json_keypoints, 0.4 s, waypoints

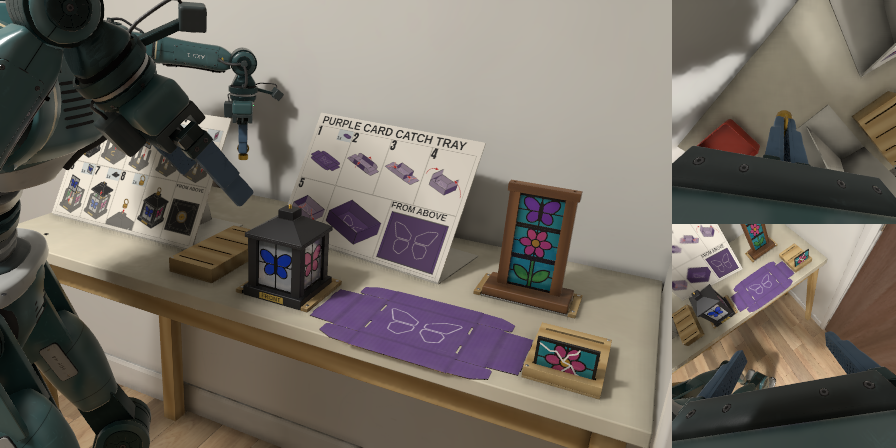R 318 -373 1166, 56 31 -77, 48 -88 -1, 110. L 376 569 962, -1 1 -100, -5 -100 -1, 4. Base. Camera 337 -1016 1352, 16 92 -35, 99 -16 5
{"right": {"points": [251.2, -410.7, 1258.5, 286.5, -316.1, 1166.6, 349.4, -429.8, 1165.6]}, "left": {"points": [376.8, 568.3, 1082.4, 375.4, 557.6, 962.3, 376.6, 581.3, 962.5]}, "base": [0.0, 0.0, 0.000]}

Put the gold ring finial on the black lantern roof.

{"right": {"points": [251.3, -410.8, 1258.4, 286.6, -316.2, 1166.6, 349.5, -429.9, 1165.6]}, "left": {"points": [420.6, 472.5, 1133.8, 418.0, 463.4, 1013.8, 422.0, 483.0, 1013.8]}, "base": [0.0, -0.1, 0.000]}
